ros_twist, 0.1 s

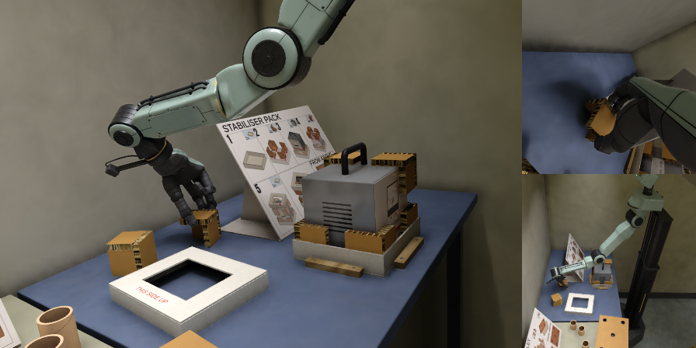R 615 -9 70, -41 -4 -91, 26 -96 -8, 68, tips 19 12 149, 30 99 150, 8 98 150, -14 48 80. Base. Camera -9 681 354, 53 -82 -22, -85 -52 -10

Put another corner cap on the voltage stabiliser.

twist: {linear: {x: 0.000, y: 0.000, z: 0.000}, angular: {x: 0.00, y: 0.00, z: 0.00}}
gripper: {position: 0.053}
thumb: {thumb_x: 0.003, thumb_y: 0.029, thumb_z: 0.000}
index: {index_x: 0.000, index_y: -0.014, index_z: 0.000}
middle: {middle_x: 0.000, middle_y: 0.000, middle_z: 0.000}
ring: {ring_x: 0.002, ring_y: -0.001, ring_z: -0.025}
cmd_vel: {linear: {x: 0.000, y: 0.000}, angular: {z: 0.00}}
